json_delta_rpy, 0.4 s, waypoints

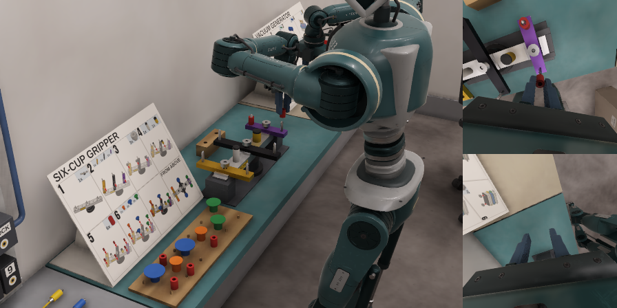R 326 -359 172, 0 -1 -100, -98 17 0, 39. L 329 -133 161, 0 0 -100, -51 -86 0, 17. Base. Camera -351 1486 1027, 40 -76 -50, -88 -47 0

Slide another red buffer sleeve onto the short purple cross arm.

{"right": {"position": {"x": 0.0, "y": 0.2, "z": 0.1}}, "left": {"position": {"x": 1.5, "y": -2.0, "z": -6.9}, "rotation": {"roll": -0.1, "pitch": -0.1, "yaw": 0.0}, "grip": 0.00}}
